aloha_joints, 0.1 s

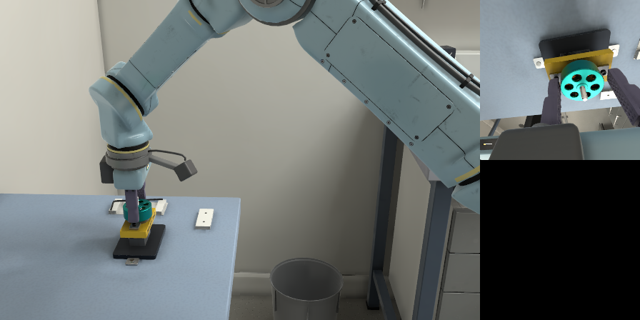R joints 28 47 -3 84 -12 57 -49, 578 -290 71, 1 0 -100, 4 -100 0, 54. Torso joints 534. Base. Camera 360 487 502, 6 -92 -40, -100 -6 -1
[0.480, 0.814, -0.050, 1.471, -0.213, 0.991, -0.856, 0.75, 0.534, 0.000, 0.000, 0.000]

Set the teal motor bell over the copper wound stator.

[0.477, 0.793, -0.052, 1.469, -0.222, 1.018, -0.861, 0.98, 0.534, 0.000, 0.000, 0.000]
